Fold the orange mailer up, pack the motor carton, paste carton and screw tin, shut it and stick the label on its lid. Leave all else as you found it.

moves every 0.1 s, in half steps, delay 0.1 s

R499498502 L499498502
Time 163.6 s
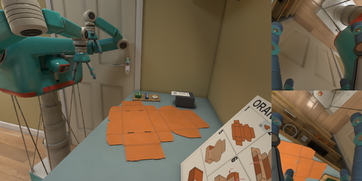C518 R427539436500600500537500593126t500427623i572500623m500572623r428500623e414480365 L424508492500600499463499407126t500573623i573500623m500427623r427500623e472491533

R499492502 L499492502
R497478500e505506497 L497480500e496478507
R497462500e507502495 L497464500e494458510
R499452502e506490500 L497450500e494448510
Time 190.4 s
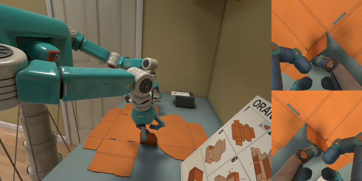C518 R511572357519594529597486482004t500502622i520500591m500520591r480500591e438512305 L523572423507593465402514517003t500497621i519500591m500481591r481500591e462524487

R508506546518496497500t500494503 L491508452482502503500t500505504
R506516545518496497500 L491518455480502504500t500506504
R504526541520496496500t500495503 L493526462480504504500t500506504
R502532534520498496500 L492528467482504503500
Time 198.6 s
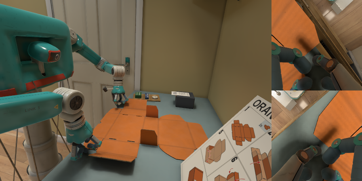C518 R456589349510598519598493482005t500501623i520500591m500520591r480500591e413522279 L474589449503598478402507517005t500499623i519500591m500481591r481500591e433535521

R506496521 L496498478
R504496520 L496498478
R499492513 L496494486
R501484511503498500500 L496486489497500500500t500503502
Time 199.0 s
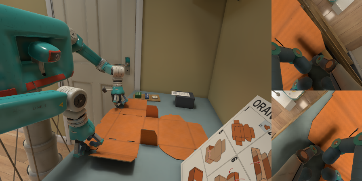C518 R457589352510598518598493482006t500500623i520500591m500520591r480500591e415523281 L474589446503598479402507516004t500499622i519500591m500481591r481500591e434536519

R501476511504498498500t500498501 L498478487
R501470514505498497500 L496472486494502500500
R500468518e510486501 L494468482
R502466523506498500500 L496466478493502502500
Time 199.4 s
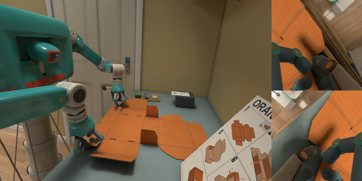C518 R457584352511598519598493482005t500501623i520500591m500520591r480500591e415522280 L474584445503598479402507516004t500499623i519500591m500481591r481500591e435535519

R504464530508498499500 L495464469492502501500t500504502
R504460538t500497502 L493462462492502501500
R506464545510498498500t500496502 L492466454490502502500t500505503
R509472548513498498500t500495503 L494474449487500502500t500506503
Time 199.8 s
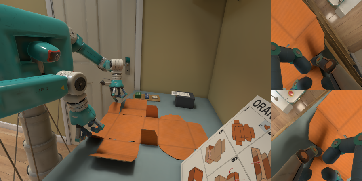C518 R458576358511597522598493483004t500503622i520500591m500520591r480500591e418519281 L473576440503597475402507517003t500497622i519500591m500481591r481500591e438533518

R509482548515498497500t500494503 L494482449485500503500t500507504
R508490549517500499500 L494492449483502504500
R509498548520500499500t500494504 L494500449480502504500t500508504
R509506548520498499500t500494504 L494508452480502504500
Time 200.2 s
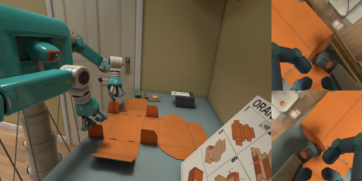C518 R460572368513593534598493483004t500502622i520500591m500520591r480500591e421520285 L471572429500593464402507517003t500498622i519500591m500481591r481500591e440536513

R507516543518498497500t500493504 L493518457480500504500t500508504
R506524542520498496500 L493524459480500504500
R503528537521500497500 L492528467482502503500
R502534528520500496500t500499500 L494534473480502501500
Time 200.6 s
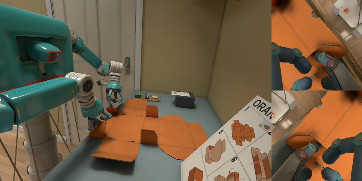C518 R462576378514587547598493483010t500496625i520500591m500520591r480500591e420527289 L470576420497587451402506517010t500505625i519500591m500481591r481500591e437541509

R501538520520498496500t500501500 L496540480480500501500t500500501
R499540513518498497500t500502499 L496540486482500503500t500499500
R500532506513500498500t500502499e484518500 L497530492487500502500t500498499
R500514503t500502499 L500514497494500500500t500497498
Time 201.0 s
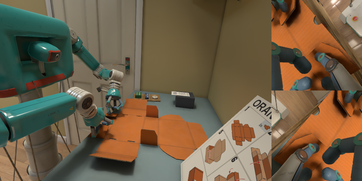C518 R462585382516580559598493483009t500497625i520500591m500520591r480500591e415534290 L469585416495579439402506517010t500504626i519500591m500481591r481500591e431546508

Rt500502499 Lt500498499
Rt500502499 Lt500498499
Rt500502499 Lt500498499
Rt500502499 Lt500498498
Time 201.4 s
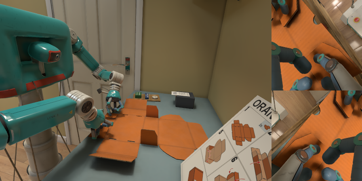C518 R462586382516579559598493483007t500499624i520500591m500520591r480500591e415534290 L469586415495579438402507517007t500502624i519500591m500481591r481500591e430548508

R500478497494500500500 L497476500506500500500
R501438496482500503500t500501499 L496434505518500497500t500499499
R510416495475498502500 L492414506526502491500
R521432497473490500500 L483434504526510485500
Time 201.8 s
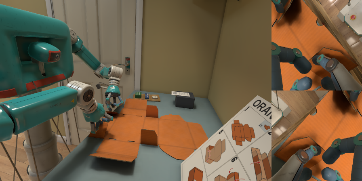C518 R463577381515584552598493483005t500501623i520500591m500520591r480500591e418531290 L468577416497584445402507517005t500500622i519500591m500481591r481500591e434545508

R533452499474480499500t500499501 L477456502523516480500t500500501
R541464499474476496500 L473468500520520477500
R545468500476474495500 L469472499518522476500
R547472501476474495500 L467476498518522476500
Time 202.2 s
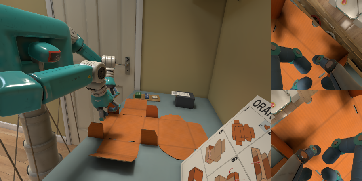C518 R470568380510592537599489499006t500500623i520500591m500520591r480500591e430519296 L464568417505592460407518531005t500500623i519500591m500481591r481500591e442539506

R548480502477474496500 L469486499520522477500
R547492504479472497500 L473500498518524479500
R547504504480470499500 L477514499519526482500
R544514507482470500500 L483528498519526484500
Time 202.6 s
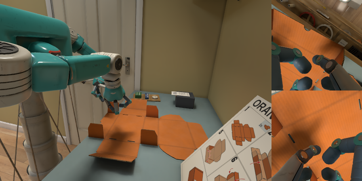C518 R481565380506597522597489522006t500500623i520500591m500520591r480500591e439511306 L458567417515595471418528550005t500500623i519500591m500481591r481500591e447537502

R544520507482470500500 L484540497517528486500
R546522508482470500500 L487550497519530487500
R546524508482470500500 L487556497519530487500
R546524508482470500500 L487558497519528487500
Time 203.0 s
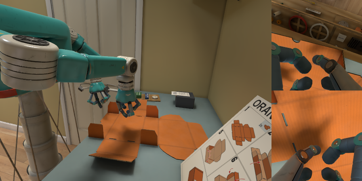C518 R491570381501600509589495545006t500500623i520500591m500520591r480500591e444508319 L455577416520596482434527570005t500500623i519500591m500481591r481500591e449537498

R537518506484476500500 L487546497514524491500
R519506503492488501500 L493520499507512495500
R503500500
R498498499500500497500
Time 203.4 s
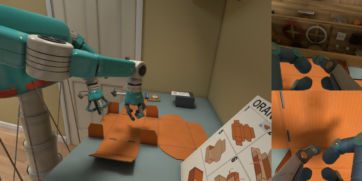C518 R498574382499600500582501557006t500500623i520500591m500520591r480500591e446507333 L454585416524596487446524581005t500500623i519500591m500481591r481500591e449539495

hold
hold
Rt500497501i500500503m500500503r500500503
Rt500481506i507500516m500507516r493500516
Rt500455507i526500531m500526531r474500531
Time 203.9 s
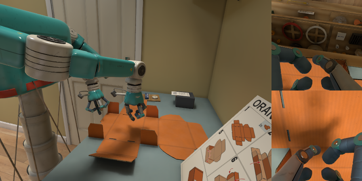C518 R498574382500600500582500557007t500500624i520500591m500520591r480500591e446507333 L453585416524596487446524581005t500500623i519500591m500481591r481500591e449539494

Rt500440501i546500529m500546529r454500529
Rt500447495i543500517m500544517r457500517
Rt500466492
Ri515500499m500515499r485500499
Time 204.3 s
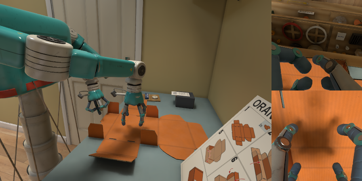C518 R498574382500600500582500557101t500443629i558500625m500558625r442500625e446507333 L453585416524596487446524581005t500500623i519500591m500481591r481500591e449539494

Rm500507499
hold
R498516506 L498504499
R498558514 L501514498
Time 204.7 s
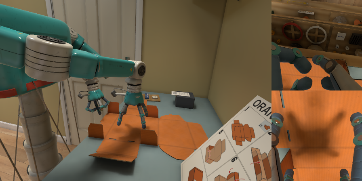C518 R498574382500600500582500557126t500428623i573500623m500573623r427500623e446507333 L453585416524596487446524581005t500500623i519500591m500481591r481500591e449539494

R498578517 L503524500
R498562511 L503526500
R499536504 L504520498
R500514500 L510508498e504494501
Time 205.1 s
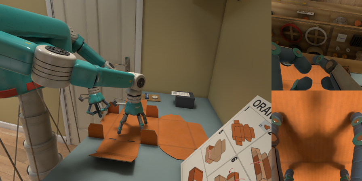C518 R498587385500600500582500557126t500427623i573500623m500573623r427500623e443514341 L454590416524596487446524581005t500500623i519500591m500481591r481500591e448540495

R498504499 L515500497
Rr501500500 L515498497
Ri499500500 L510496498
L506488500
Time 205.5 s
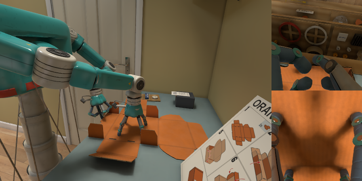C518 R498589385501600500582500557126t500427623i573500623m500573623r427500623e443514342 L457591415524596487446524581005t500500623i519500591m500481591r481500591e449539494

Rr501500500 L507480501
Ri499500500m500499499 L508476499
Rt500501501 L513470498t500499499
L518464497
